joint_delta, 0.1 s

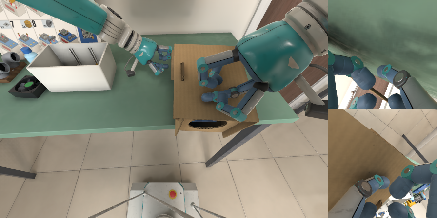R joints 106 39 -135 130 -11 -15 99, 300 -79 149, 3 56 -83, 3 83 56, 3, tips 0 3 121, 19 0 91, 0 19 91, -19 0 91. L joints 72 12 -117 37 7 34 64, 558 -7 31, 13 -73 -67, 13 68 -72, 6, tips 0 0 123, 19 0 91, 0 -20 91, -19 0 91. Torso joints 539. Base. Head 0 54. Camera 148 0 323, 58 0 -81, 0 -100 0

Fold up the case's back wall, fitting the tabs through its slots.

R490493498489501501500535t500466511i501500500m500500500r500500500 L500497499496500503502499t500500500i499500501m500500500r500500500 B500500500 E500500
